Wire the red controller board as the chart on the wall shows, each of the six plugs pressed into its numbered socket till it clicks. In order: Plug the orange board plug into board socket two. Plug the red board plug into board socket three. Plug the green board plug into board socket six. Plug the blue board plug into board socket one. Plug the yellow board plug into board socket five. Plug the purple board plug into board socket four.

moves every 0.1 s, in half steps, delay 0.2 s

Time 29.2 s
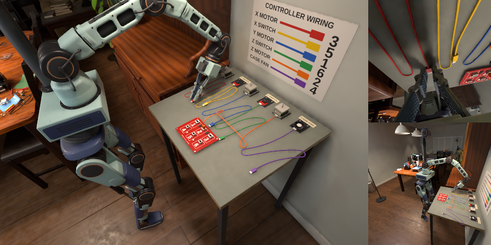C547 R495664445453581464561500421014e465553443

hold
hold
R499482498502500495500
R500464494506500492500
R500448483511502483500
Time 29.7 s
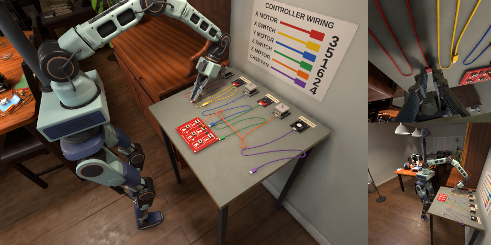C547 R495664445453581464561500421014e465553443

R502442470515502478500
R506440457518502474500
R508444446520502472500
R513452436521504471500
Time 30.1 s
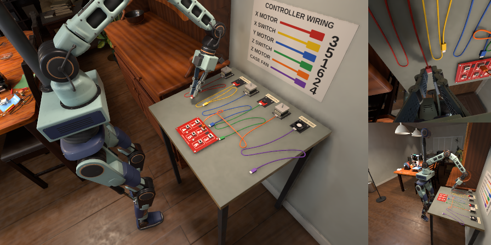C547 R496652440466590473560499420014e459534438

R513460429520504472500
R515470424520502472500
R515478424521502471500
R515486424521502469500
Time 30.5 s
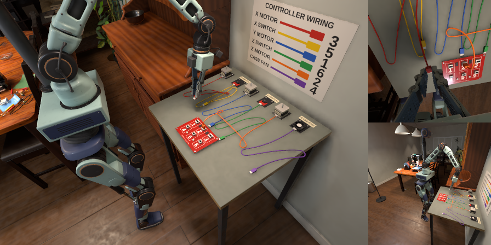C547 R499642425487598488558498419014e449512424

R515492424521502469500
R515498429521502471500
R514502431521502471500
R509506443518502474500
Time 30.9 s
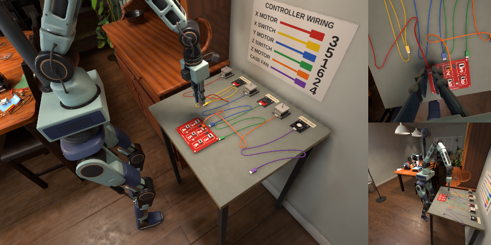C547 R501639410507600502557498418014e442501406

R508508457515502478500
R508510463514502480500
R506512464514502480500
R505514466516502479500
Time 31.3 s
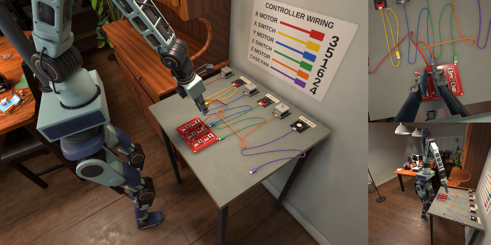C547 R504640397526595515555498417014e438500384

R504514471516500479500
R506516470517500477500
R504520469520502474500
R504524469521502471500
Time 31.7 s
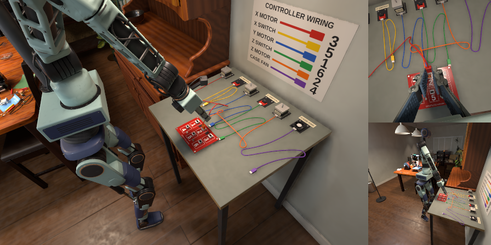C547 R504644389540589523554498416014e433507356

R501526474523502468500
R500526481523504468500e392670371
R499522485520504472500e395662408
R499524490513502478500
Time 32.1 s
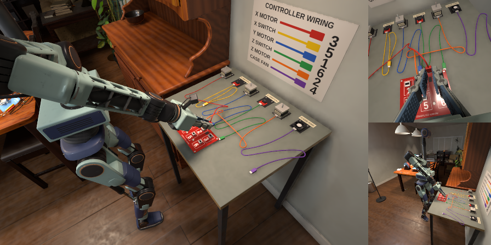C547 R505649383557574535553499415014e418532323

R498528494509500488500
R500524500
R500514500
hold
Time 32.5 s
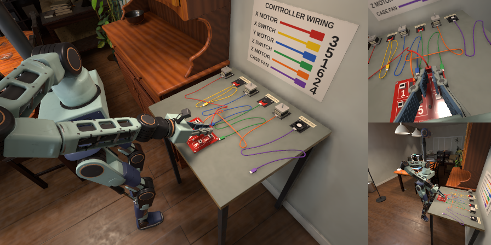C547 R504655380568560541552500414014e400560309

hold
R497502499
R497510491
R494514483
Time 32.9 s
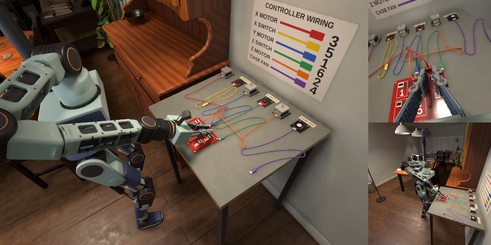C547 R504656380568560541552500414014e401562309

R495512487
R498508494
R502506499
R502506499
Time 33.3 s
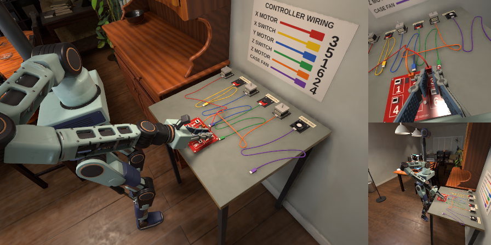C547 R503659378568560542552501414014e398564308

R500506500
R500506500500502500500
hold
R500504500500500500500
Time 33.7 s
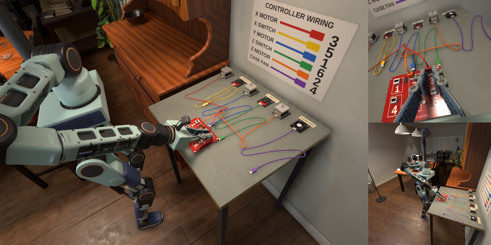C547 R503660377568560541552500414014e398565308

hold
hold
R500504500
R500506500
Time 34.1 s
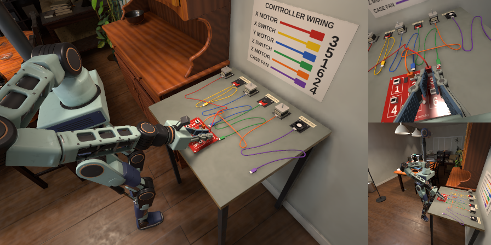C547 R503660377569560541551500414014e398566308

R500508500
R500512500
R500514500
R502516499
R502516499
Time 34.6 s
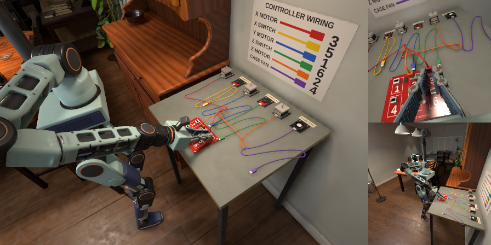C547 R503660378569559542552500414014e397567308

R502516499
hold
R502510499
hold
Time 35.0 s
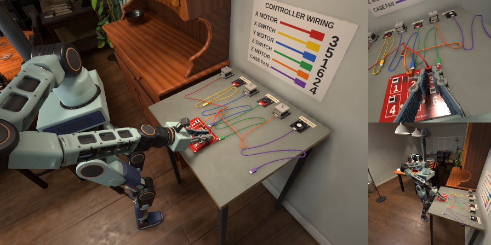C547 R503662378569559542552500414014e397569308

hold
R502504499
R500500500499500503510
R500498500499500503507
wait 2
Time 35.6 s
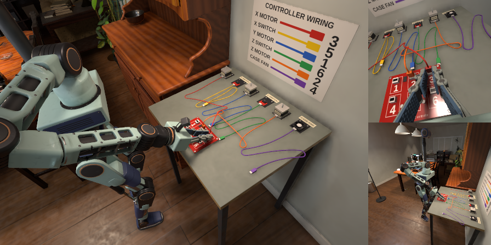C547 R503662378569560542552500414016e398568308

hold
hold
R494490496498502505497
R487480492495502510500
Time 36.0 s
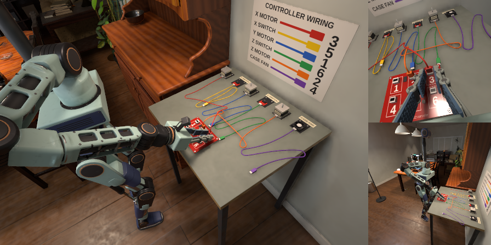C547 R503661378568560541552500414021e398567308

R487470492490500519500
R490466495486500526500
R496462499484500531500
R501458504482502534500
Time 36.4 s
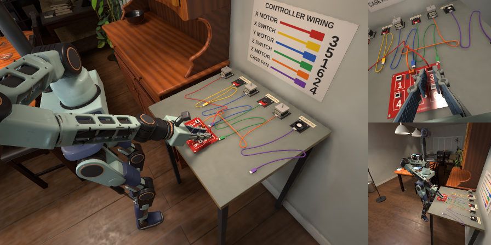C547 R501656376562569537551501414018e403552311

R510460505482502534500
R517462507482502534500
R522466507484502531500
R524468508484502527500
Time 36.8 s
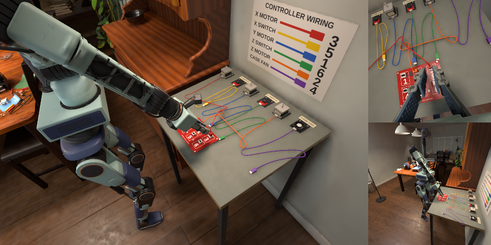C547 R502647377544586527549502413018e423518336

R529474509484502527500e553468630
R533478509482502532500e554490615
R535486509481502535500e558508602
R538492510480502533500
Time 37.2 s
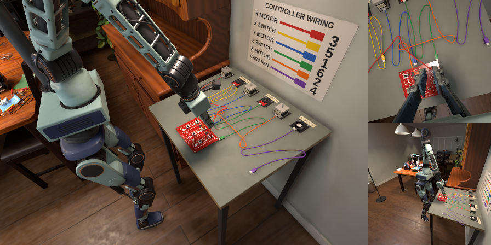C547 R508640379525595517547503412018e437503368

R538500510480502533500
R539506509480502533500
R539512509482502532500
R535518509482502532500
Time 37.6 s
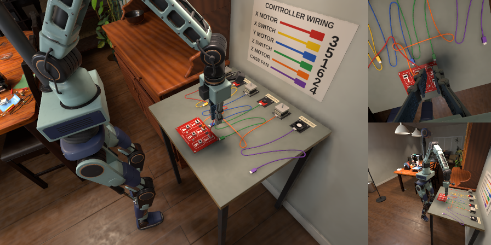C547 R516638382501600504545503411018e450508386

R532524507481502530500
R531530508483502529500
R525536506484502531500
R520540501484502531500
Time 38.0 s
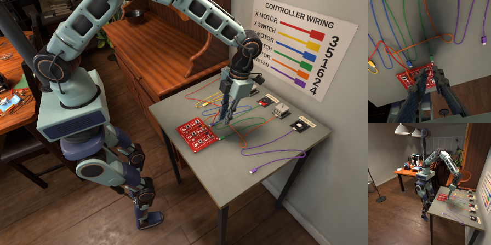C547 R524642384476597491543502410018e465525396

R513540502485500529500
R509536501485500524500
R499536498490500519500
R492538494
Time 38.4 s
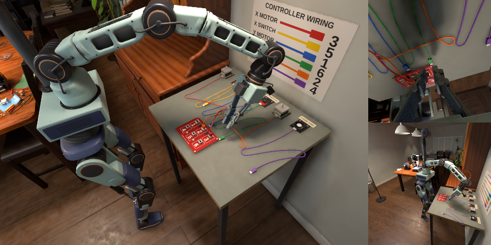C547 R528650385455587480541500409018e477553401

R492528494499500503500
R494514496
hold
hold
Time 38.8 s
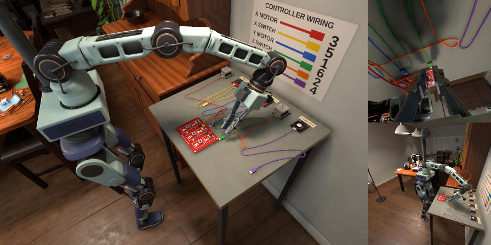C547 R527657384449583477541500409018e480569402

R499502498
R492510494
R485518488
R485522488
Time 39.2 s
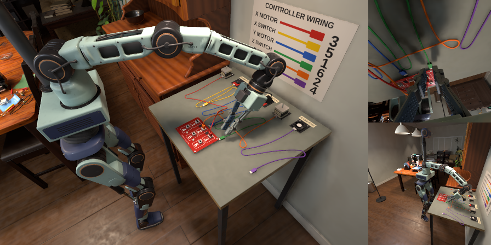C547 R526657384449583477541500409018e480569402

R491522493500498500500
R494520496
R496514499
R497508499
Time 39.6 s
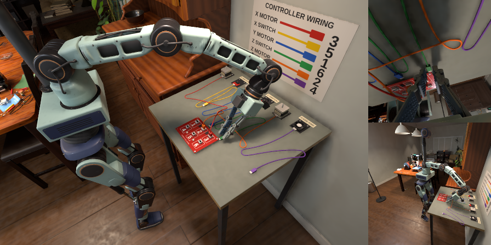C547 R524662382449583477542500409018e479567401

hold
R500500500
R500498500500500500482
hold
hold
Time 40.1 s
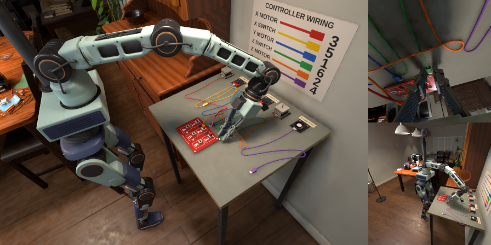C547 R523664382449583476542500409018e480568401

hold
hold
hold
hold
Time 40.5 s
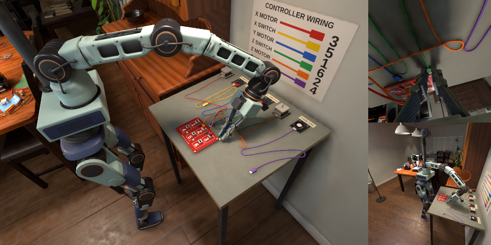C547 R523663382449583476542500409011e480567401

hold
R508500506
R515498507
R510484505503500497500
R500466500506500492500
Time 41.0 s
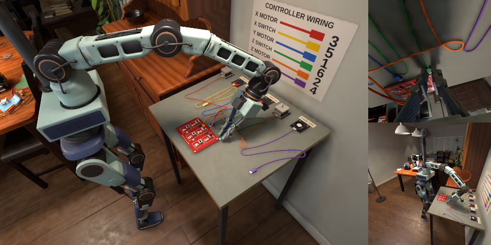C547 R523663382449583476542500409011e480569401

R490450497510500481500
R483446495514498474500
R478444493515498471500
R471448491517500471500
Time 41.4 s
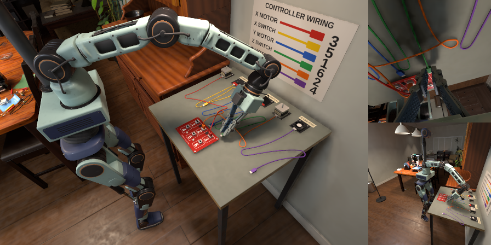C547 R524657382456587480542500409011e478555400

R465456491519500470500
R462464490518498468500
R462472490516498469500
R462480490517498471500
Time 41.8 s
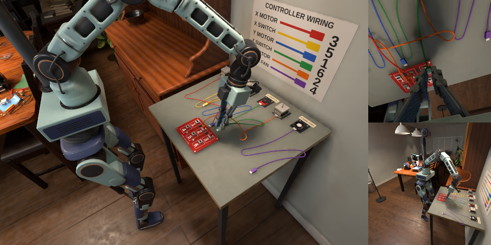C547 R520647381475596489543501410011e465525395

R464488488519498470500
R464496488519498470500
R464500489519498470500
R468504493519498470500
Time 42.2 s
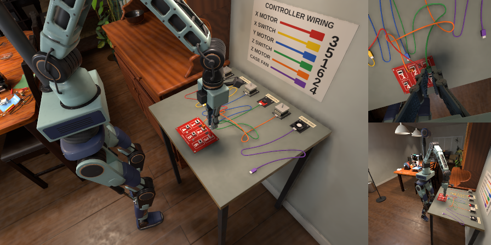C547 R512641378500600502545502411011e449508385

R471508491517498471500
R474512492518498472500
R476514494516498473500
R481516494516498473500
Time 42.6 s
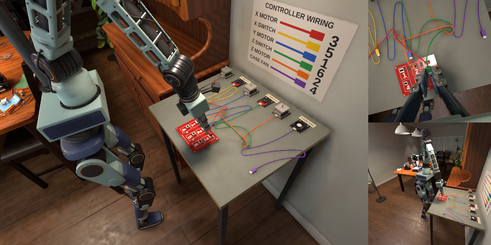C547 R503642375525596515547502412011e436503369

R481518494516498473500
R483520493519498470500
R485522493520498467500
R487524492519498465500
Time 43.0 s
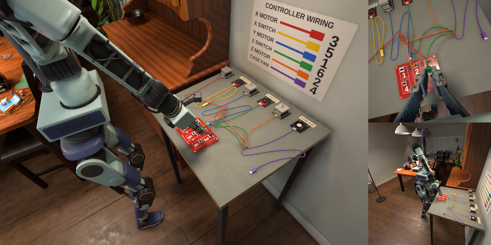C547 R498646373543587525549501413011e422512341

R488526496519498465500
R492524496518500468500
R494524494514500474500
R495526498509500484500
